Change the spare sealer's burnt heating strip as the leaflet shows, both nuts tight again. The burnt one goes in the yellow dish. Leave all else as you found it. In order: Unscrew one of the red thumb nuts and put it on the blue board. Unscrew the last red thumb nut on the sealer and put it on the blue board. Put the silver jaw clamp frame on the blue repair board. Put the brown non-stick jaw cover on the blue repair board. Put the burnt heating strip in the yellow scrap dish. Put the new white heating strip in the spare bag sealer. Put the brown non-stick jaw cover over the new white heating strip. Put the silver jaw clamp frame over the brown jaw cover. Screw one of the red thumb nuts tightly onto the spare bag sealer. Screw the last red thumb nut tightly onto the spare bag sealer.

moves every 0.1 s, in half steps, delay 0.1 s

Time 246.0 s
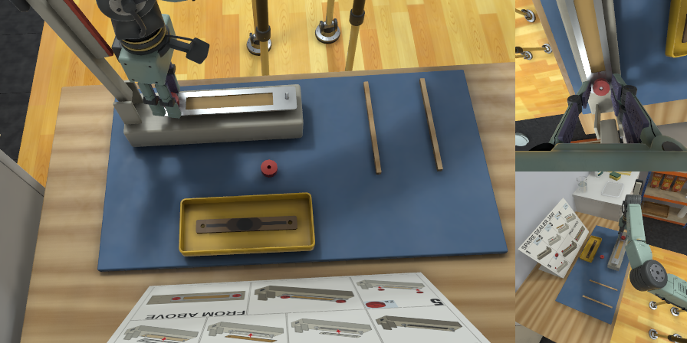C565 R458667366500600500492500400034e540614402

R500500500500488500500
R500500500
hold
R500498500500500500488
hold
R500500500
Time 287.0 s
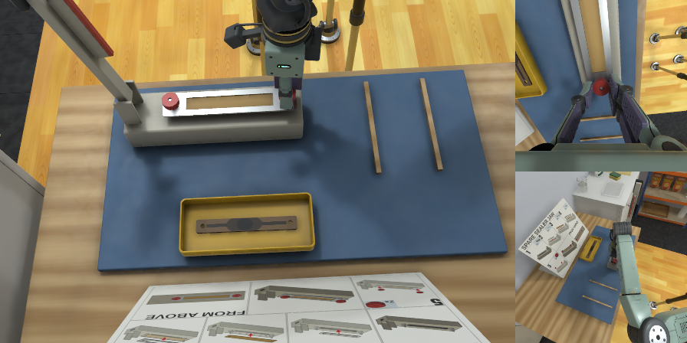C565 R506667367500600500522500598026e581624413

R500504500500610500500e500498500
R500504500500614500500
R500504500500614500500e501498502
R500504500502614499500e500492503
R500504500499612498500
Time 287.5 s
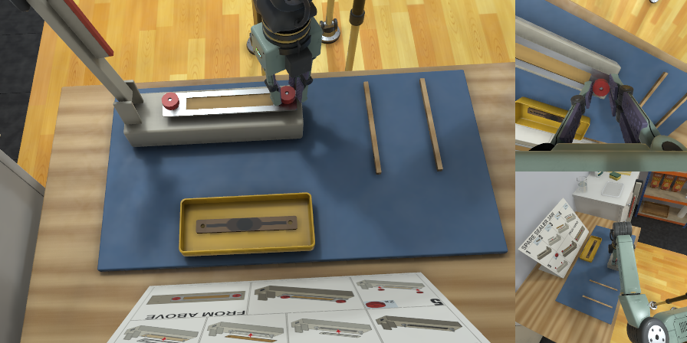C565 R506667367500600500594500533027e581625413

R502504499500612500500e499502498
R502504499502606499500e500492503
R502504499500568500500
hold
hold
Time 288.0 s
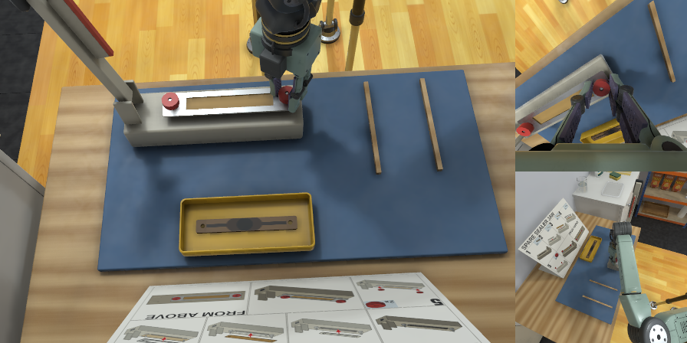C565 R506667367500600500585500447026e581625413

R500502500
R500502500500500497514
R500502500500500497512
hold
R500500500500500500500
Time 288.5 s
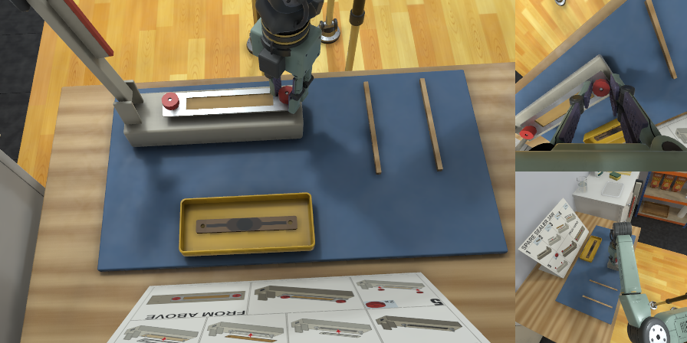C565 R506668367500600500584500445033e581625413

hold
hold
R500478500500500500540
R501454504498498501540
R503432516485490504540
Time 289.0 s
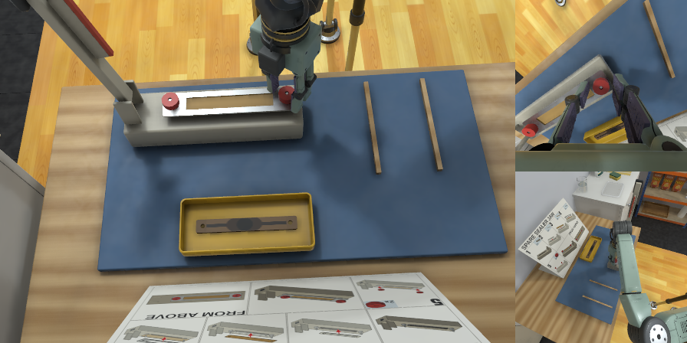C565 R506664367500600500584500445042e580624413

R505422532473480508540
R506416546463472512537
R507418553458468515500
R507428551461470518500
R507438541467476516500
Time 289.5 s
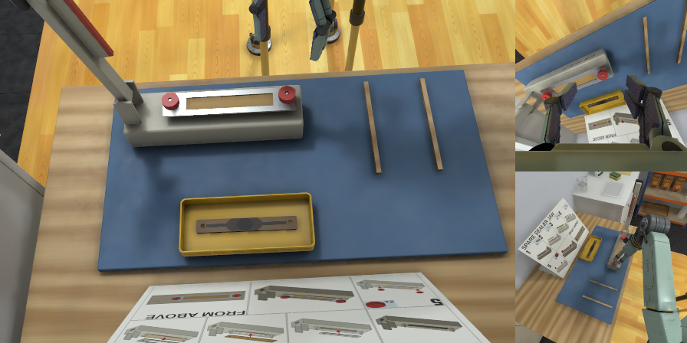C565 R507644377494595470594496466084e589613426

R505456529477482513500
R502472519485488510500
R502488509
R500496503
hold
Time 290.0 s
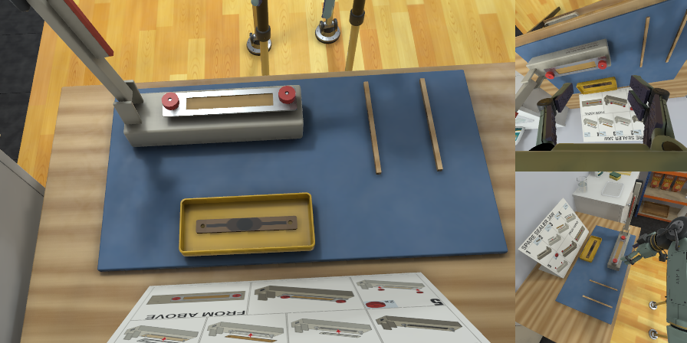C565 R508635383490588454598500478090e596610436

hold
hold
hold
hold
hold
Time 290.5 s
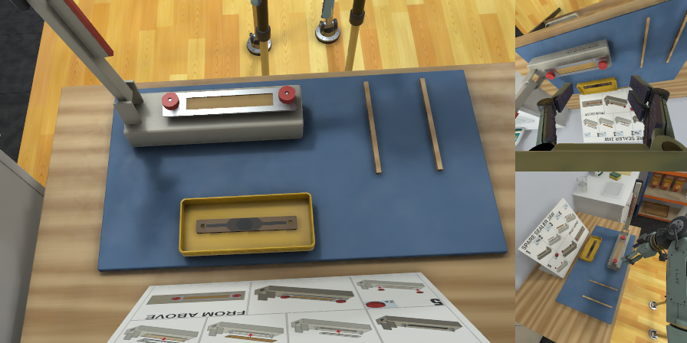C565 R508635383490589455597500478090e596610436

hold
hold
hold
hold
hold
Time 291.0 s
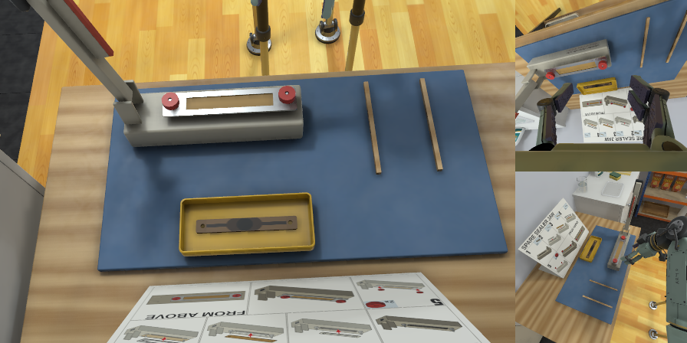C565 R508635383490589455597500478090e596610436

done
